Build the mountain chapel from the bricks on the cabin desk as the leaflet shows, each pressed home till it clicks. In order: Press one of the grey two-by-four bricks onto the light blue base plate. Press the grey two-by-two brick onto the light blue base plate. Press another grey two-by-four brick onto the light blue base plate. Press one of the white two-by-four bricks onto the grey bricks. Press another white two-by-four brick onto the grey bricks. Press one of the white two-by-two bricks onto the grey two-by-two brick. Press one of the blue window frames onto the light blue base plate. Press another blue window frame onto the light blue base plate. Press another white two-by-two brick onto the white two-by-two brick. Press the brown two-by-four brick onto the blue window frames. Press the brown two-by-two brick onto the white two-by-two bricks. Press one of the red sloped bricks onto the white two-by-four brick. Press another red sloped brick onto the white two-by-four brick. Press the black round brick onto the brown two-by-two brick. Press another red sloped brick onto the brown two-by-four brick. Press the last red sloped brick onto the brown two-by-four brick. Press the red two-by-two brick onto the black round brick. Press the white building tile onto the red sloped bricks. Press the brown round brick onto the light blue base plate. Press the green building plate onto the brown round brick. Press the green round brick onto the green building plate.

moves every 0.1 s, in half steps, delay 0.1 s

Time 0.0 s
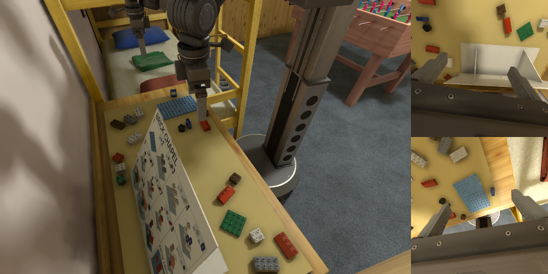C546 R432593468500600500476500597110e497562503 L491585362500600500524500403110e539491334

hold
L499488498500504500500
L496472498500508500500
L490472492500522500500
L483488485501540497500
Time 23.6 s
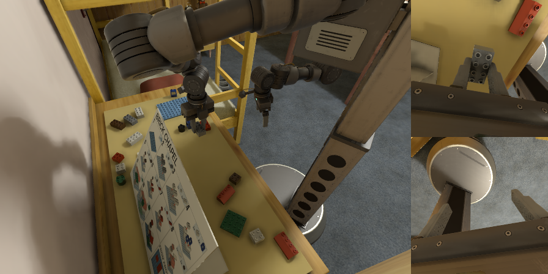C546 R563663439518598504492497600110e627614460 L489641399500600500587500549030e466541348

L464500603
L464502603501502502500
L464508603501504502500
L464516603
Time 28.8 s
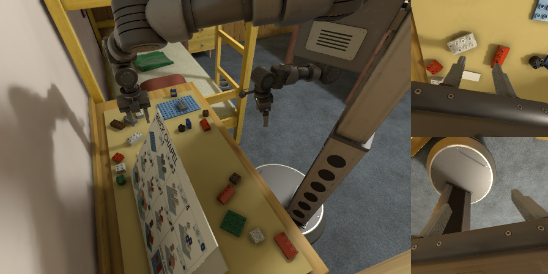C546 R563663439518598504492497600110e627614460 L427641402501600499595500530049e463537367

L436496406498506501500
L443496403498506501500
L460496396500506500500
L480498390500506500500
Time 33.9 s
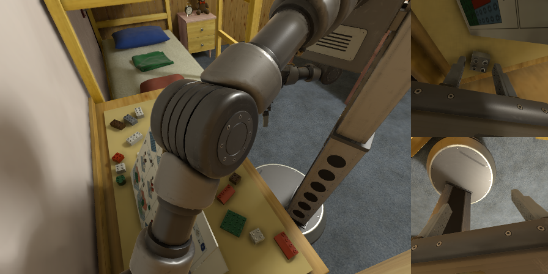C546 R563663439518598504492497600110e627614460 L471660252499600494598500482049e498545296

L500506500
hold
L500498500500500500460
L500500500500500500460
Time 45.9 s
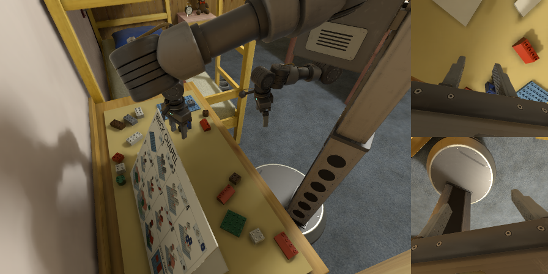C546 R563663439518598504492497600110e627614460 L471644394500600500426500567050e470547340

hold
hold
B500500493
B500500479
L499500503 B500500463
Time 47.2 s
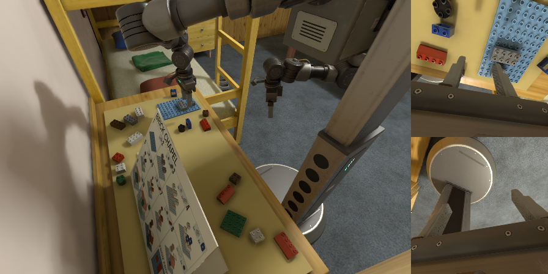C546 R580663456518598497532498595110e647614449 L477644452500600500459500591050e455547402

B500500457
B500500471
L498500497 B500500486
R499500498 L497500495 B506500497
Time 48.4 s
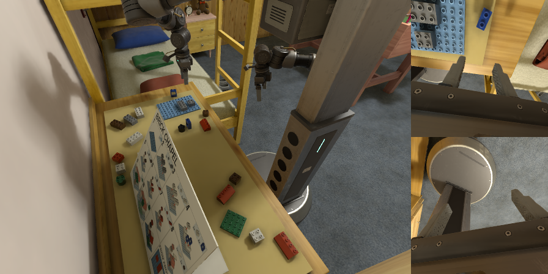C546 R571663490517598495541498591110e637614477 L468645495500600500468500595050e441547448

B509500502
B500500513
B499500530
L501498494 B499500548
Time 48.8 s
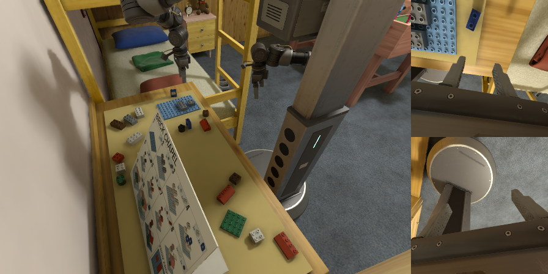C546 R569663491517598495539498592110e636614479 L466644494500600500465500594050e440547448

B500500558
L497504499 B500500562
R499500498 B500500558
B500500549
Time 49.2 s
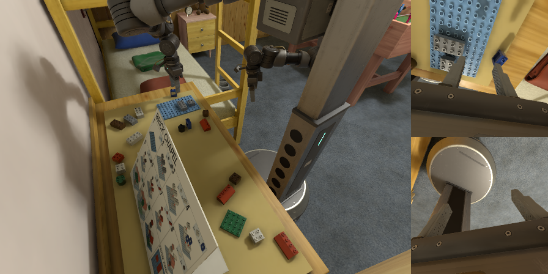C546 R559663484518598499520497598110e627614487 L458645467500600500448500585050e442547415

B500500533
R502500503 B500500515
L500500507
hold
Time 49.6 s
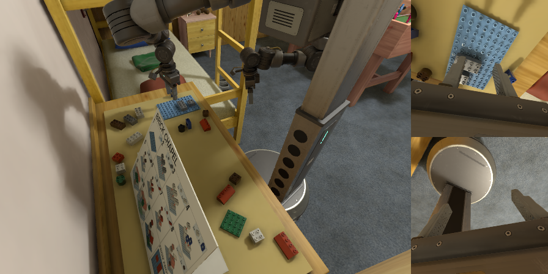C546 R557663482518598500514497599110e624614489 L457645458500600501443500582050e444547406

hold
hold
hold
hold
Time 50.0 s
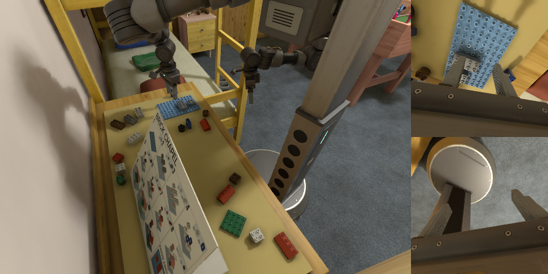C546 R557663482518598500514497599110e624614489 L457645459500600500443500582050e444547406

hold
L483502492500496500503
L460506481500494500509
L437510468500490500500
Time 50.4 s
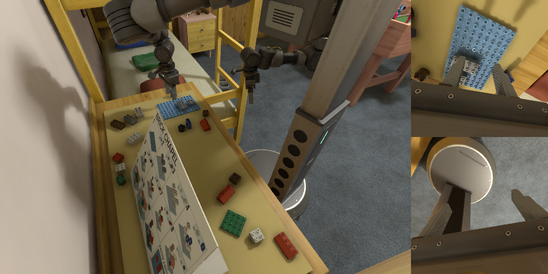C546 R557663482518598500514498599110e624614489 L453645457500600500441500581050e444547404

L421514459500486500515
L412514456500484500500
L409514456500484500521
L409514456500484500500
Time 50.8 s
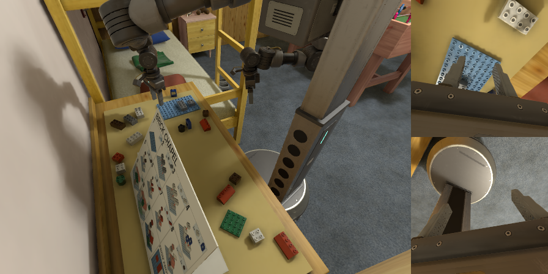C546 R557663482518598500514497599110e624614489 L435648449500600500433500574057e445545398

L411514455500484500520
L412514456501484502500
L414514460499484503504
L425512464498486501500
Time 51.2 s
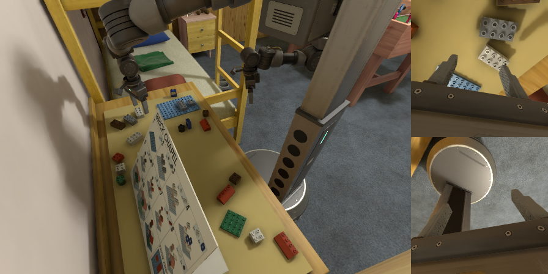C546 R557663482518598500514497599110e624614489 L417651439500600500425500566081e445546398

L439510471500490500500
L460510481500494500500
L478512489498496501500
L491508494
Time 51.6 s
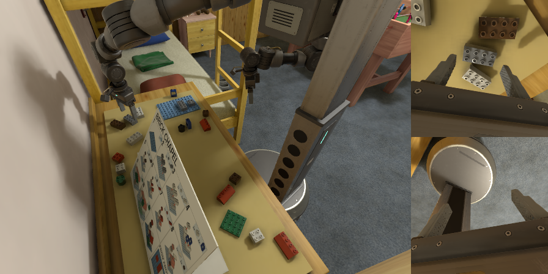C546 R557663482518598500514497599110e624614489 L408654435501600500421501562081e445548402

L497504499
L501500502501500502500
hold
hold
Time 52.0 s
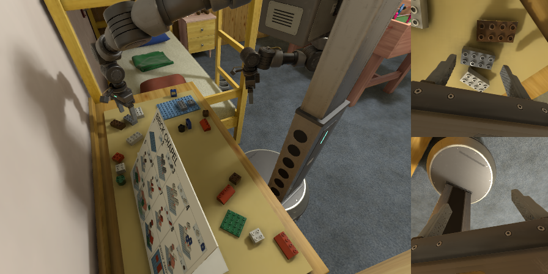C546 R557663482518598500514497599110e624614489 L407654435500600500421500561081e445549402

L500500500
L502510499
L505526497
L507534495
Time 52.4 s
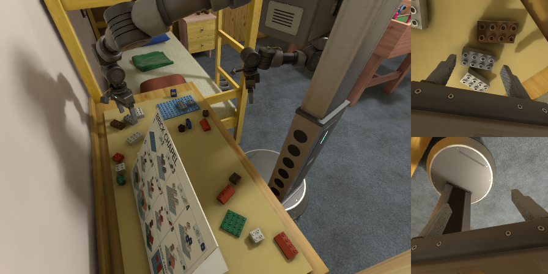C546 R557663482518598500514497599110e624614489 L408656435500600500421500561081e445549402

L502532496
L500522500
L500510500
L500502500
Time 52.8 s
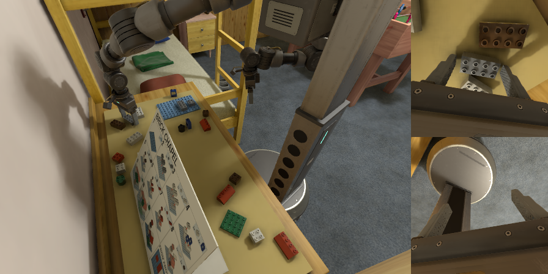C546 R557663482518598500514497599110e624614489 L408661434500600500421500561081e446553405

hold
L500500500500500500460
L500500500500500500460
L500500500500500500460
Le498492501
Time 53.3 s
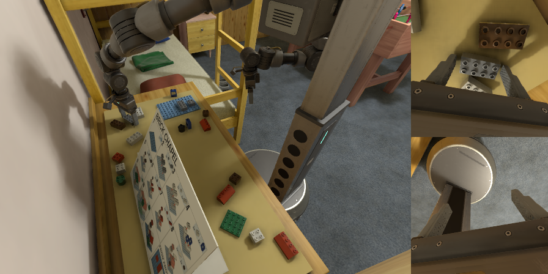C546 R557663482518598500514497599110e624614489 L408662434500600500421500561067e446553405

L502498499500500500460
L502498499500500500490
L500488500500500500490
L500466500500500500490
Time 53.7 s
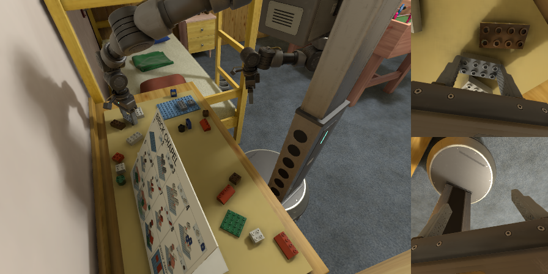C546 R557663482518598500514497599110e624614489 L408661434500600500421500561062e446552405

L512448507500504500500
L533442513500510500500
L561450521499516498500
L583466533499524498500
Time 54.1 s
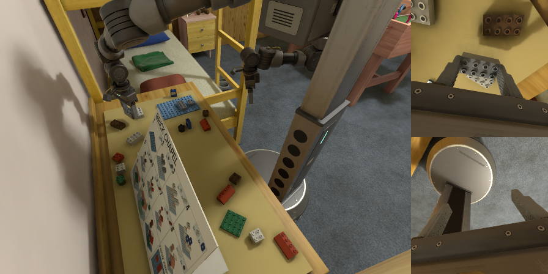C546 R557663482518598500514497599110e624614489 L414650436500600500425500566062e445545397

L598482540499528498500
L606492541500530500500
L605504540502530499500
L604518538501530497500e500516522
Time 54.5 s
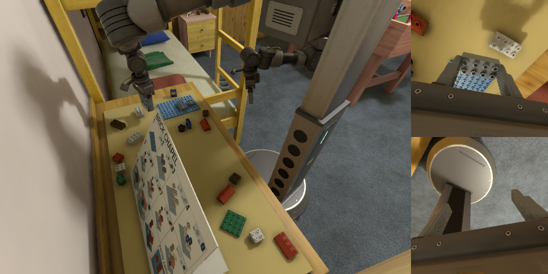C546 R557663482518598500514497599110e624614489 L435648445499600500441500580062e445544395

L593528536499528498500
L578534532500526500500
L554534521500518500500
L527526511
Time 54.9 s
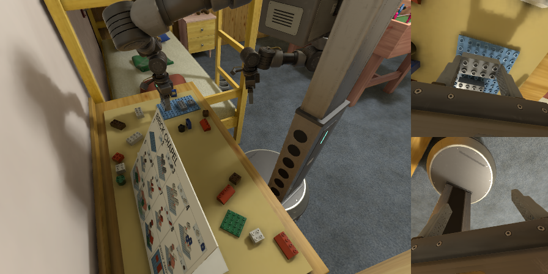C546 R557663482518598500514497599110e624614489 L451654451500600500456500590062e445550401

L511518502
L502514499
L500510500
hold
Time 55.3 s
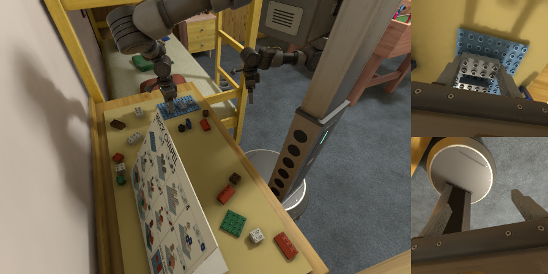C546 R557663482518598500514497599110e624614489 L453658451500600500456500590062e446552402

hold
hold
L499500498500502500500
L499504498
L499506498
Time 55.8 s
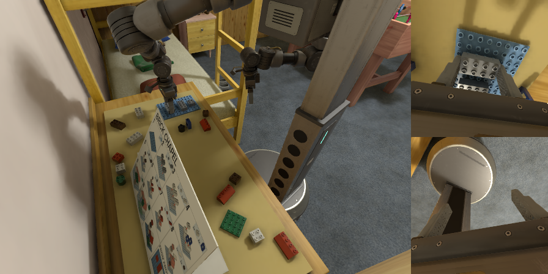C546 R557663482518598500514497599110e624614489 L452658451500600500457500590062e446552402

L500506500
hold
L501504502
L500510500
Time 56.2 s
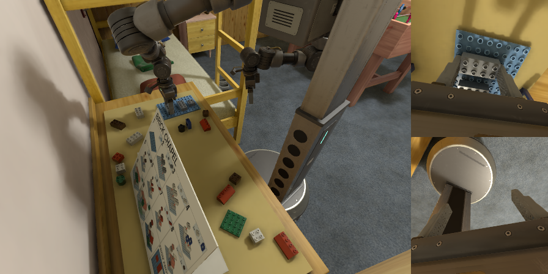C546 R557663482518598500514497599110e624614489 L452659451500600500457500590062e446553402

L500516500
L500524500
L500532500
hold
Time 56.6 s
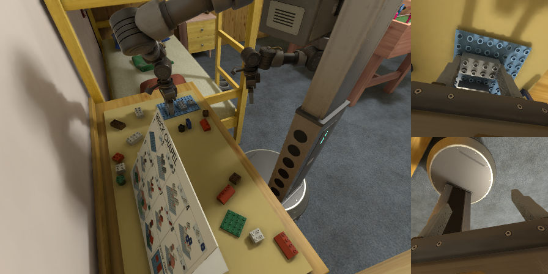C546 R557663482518598500514497599110e624614489 L452660451500600500457500590062e447553403

hold
hold
L500514500
L500502500500502500510
L500500500500500500508
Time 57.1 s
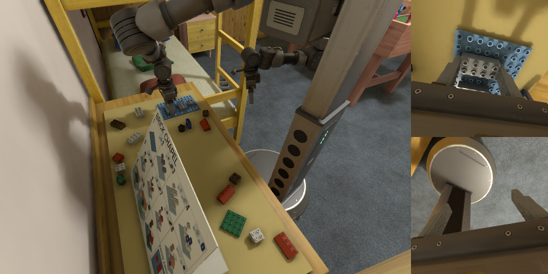C546 R557663482518598500514497599110e624614489 L452660451500600500457500590062e446553403

L500500500500500500500
hold
L503494501
L500478500
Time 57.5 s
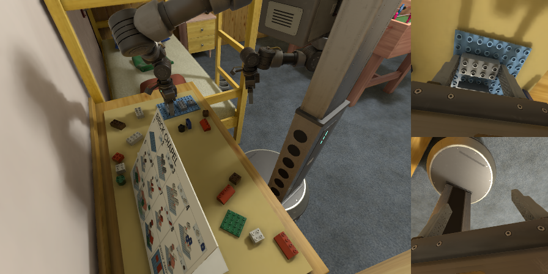C546 R557663482518598500514497599110e624614489 L452660451500600500457500590070e446553403

L493462500500500500503
L469452497
L442452494500500500507
L418464491
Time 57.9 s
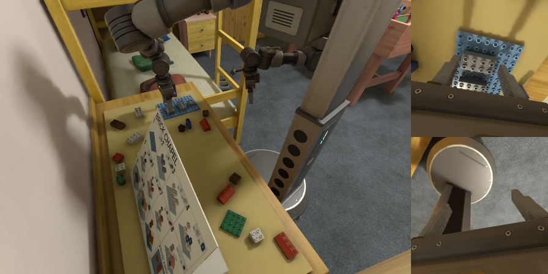C546 R557663482518598500514497599110e624614489 L448652451500600500457500590077e445548400

L403480486500498500504e493474500
L399496487
L403508489
L416518490500500500500
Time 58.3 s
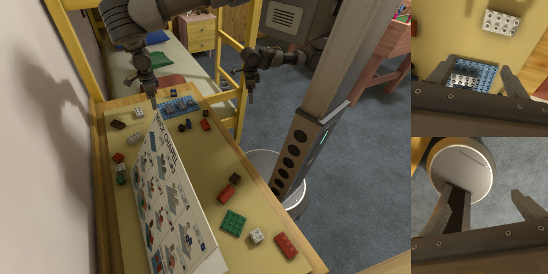C546 R557663482518598500514497599110e624614489 L429649448500600500456500590081e444545401

L431520494
L455520494
L478520496
L493512497
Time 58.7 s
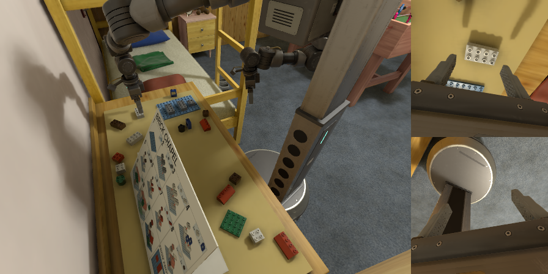C546 R557663482518598500514497599110e624614489 L416653447500600500457500590081e444547407

L500504500
hold
hold
L500500500
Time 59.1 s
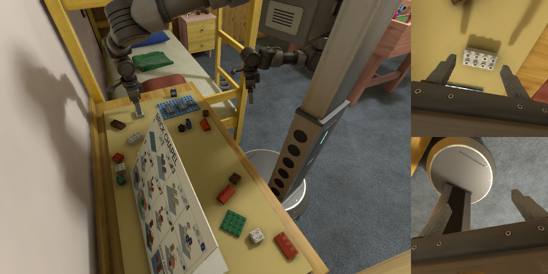C546 R557663482518598500514497599110e624614489 L416654447500600500457500590081e444548407

L500504500
L500518500500498500500
L500532500
L500536500
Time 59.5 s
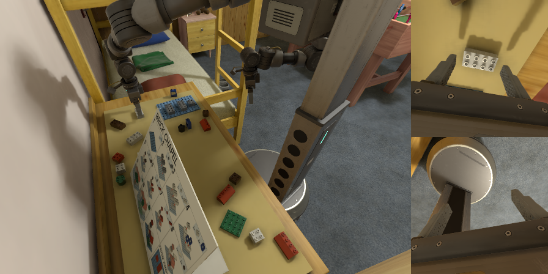C546 R557663482518598500514497599110e624614489 L416658447500600500456500590081e445550408

L501528502
L500516500
hold
hold
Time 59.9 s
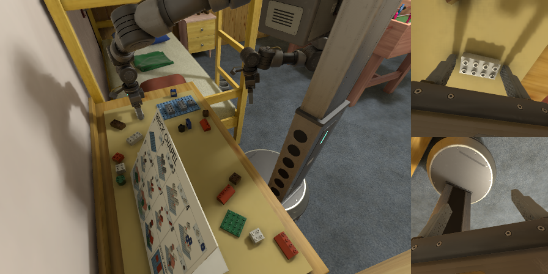C546 R557663482518598500514497599110e624614489 L415662447500600500456500590081e446552410

L501498502500500500460
L500500500500500500460
L500500500500500500460
L502500499500500500460
L501498502500500500460
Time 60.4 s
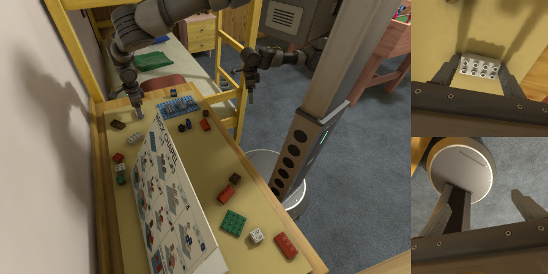C546 R557663482518598500514497599110e624614489 L415662447500600500456500590063e446553410

L500500500500500500490
L501496502500500500490
L507482500500500500490
L518466502
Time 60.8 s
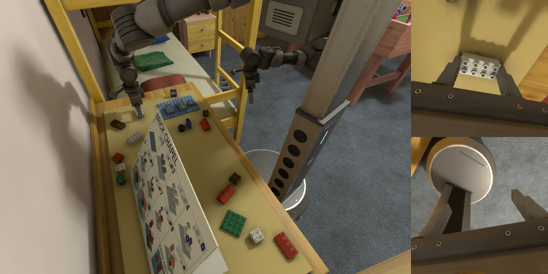C546 R557663482518598500514497599110e624614489 L416660447500600500456500590062e446552409

L547460504
L574460510
L592464510500502500500
L597470511e497484475
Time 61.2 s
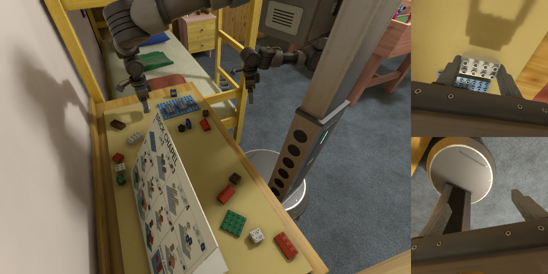C546 R557663482518598500514497599110e624614489 L429652448499600500456499590062e445547401

L596482512
L594490513
L582500509
L563506507499502498500
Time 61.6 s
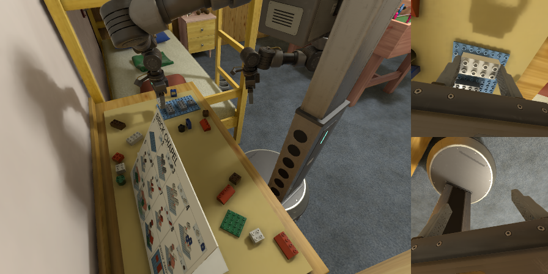C546 R557663482518598500514497599110e624614489 L448650451499600500456500590062e445547399

L535512505
L513514501
L502514499
L500510500
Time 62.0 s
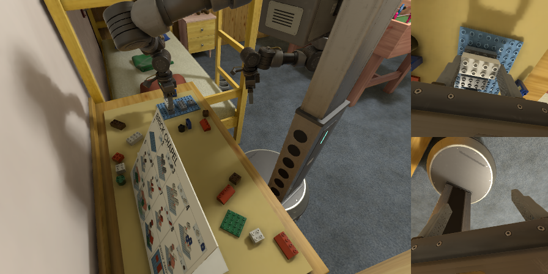C546 R557663482518598500514497599110e624614489 L453652451500600500457500590062e445549401

hold
hold
hold
hold
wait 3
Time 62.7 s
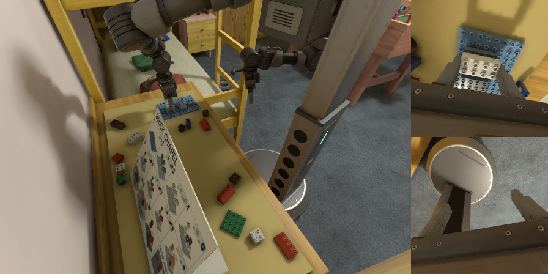C546 R557663482518598500514497599110e624614489 L453653451500600500457500590062e445549401

L498502501
L497506499500498500500
L498508501
L500506500
L500504500
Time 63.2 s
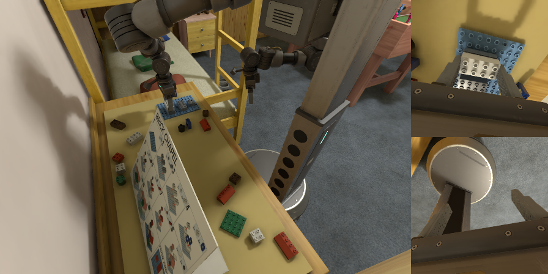C546 R557663482518598500514497599110e624614489 L452654451500600500456500590062e446550401

L500504500
L500512500
L500518500
L500528500
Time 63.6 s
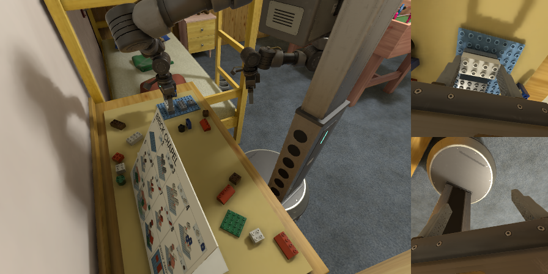C546 R557663482518598500514497599110e624614489 L452654451500600499456501590062e446550402

L500534500
L500528500
hold
hold
